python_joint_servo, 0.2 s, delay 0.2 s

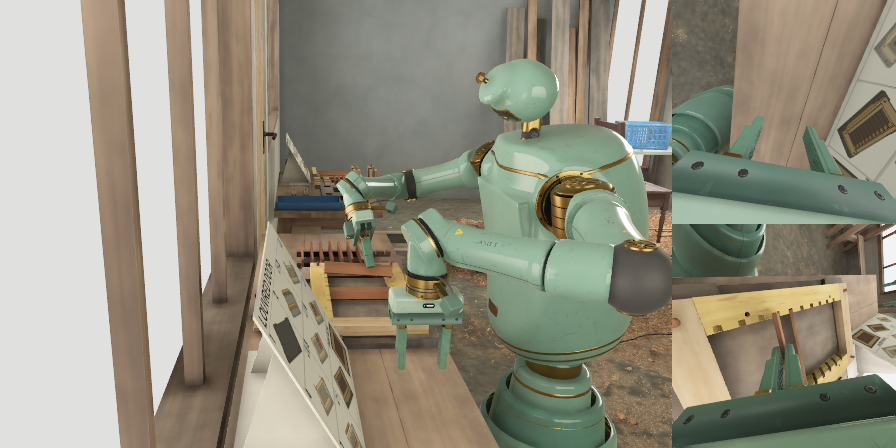R joints 67 55 -59 116 128 -85 74, 428 -131 76, -15 64 -76, 0 76 64, 5. L joints 93 81 -82 127 122 -109 -10, 399 362 84, 0 0 -100, 100 1 0, 56. Torso joints 228. Base. Camera 598 1220 553, -6 -96 -27, -100 6 2
right.servo_j([1.167, 0.952, -1.035, 2.033, 2.228, -1.486, 1.284])
right.gripper.move(0.005)
left.servo_j([1.629, 1.421, -1.438, 2.211, 2.138, -1.894, -0.166])
left.gripper.move(0.056)
torso.move(0.228)
base.move(0.000, 0.000, 0.000)

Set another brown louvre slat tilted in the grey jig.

right.servo_j([1.186, 0.901, -1.067, 1.967, 2.283, -1.544, 1.275])
right.gripper.move(0.000)
